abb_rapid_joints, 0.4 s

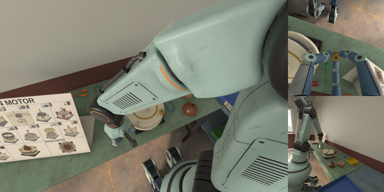R joints -38 -1 133 -11 40 -31, 237 194 97, 0 -1 -100, 21 98 -1, 19, tips 0 -17 146, 15 9 146, -16 9 146. Torso joints 163. Base. Head -25 55. Camera 46 179 623, 52 -24 -82, -42 -91 0
MoveAbsJ [-38.5,-0.6,132.9,-11.4,39.8,-31.2], vmax, fine, tool0;
g_MoveTo 19.1;
Set_thumb [0.0,-17.3,145.6];
Set_index [15.1,9.0,145.8];
Set_middle [-15.5,8.8,146.3];
Set_torso [163.4];
Set_base [0.0,0.0,0.0];
Set_head [-25.0,54.9];

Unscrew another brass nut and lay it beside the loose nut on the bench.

MoveAbsJ [-39.0,7.4,134.8,-14.3,30.2,8.6], vmax, fine, tool0;
g_MoveTo 4.3;
Set_thumb [0.0,-5.4,139.8];
Set_index [-1.2,0.4,136.8];
Set_middle [3.3,-0.5,135.3];
Set_base [-0.1,0.0,0.0];
Set_head [-25.2,54.9];
